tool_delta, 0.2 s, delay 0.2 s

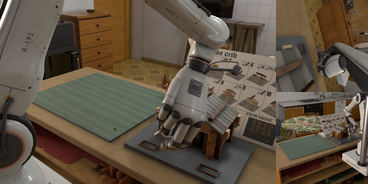R 104 398 611, -33 91 24, -12 21 -97, 10, tips 22 52 176, 33 84 177, 9 82 178, -14 60 80, -31 59 72. Base. Camera 502, 0 39 92, 100 -1 0

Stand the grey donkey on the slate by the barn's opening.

R561521480514510530490t501508498i499497499m500495498r500500500l501500500 B500500500
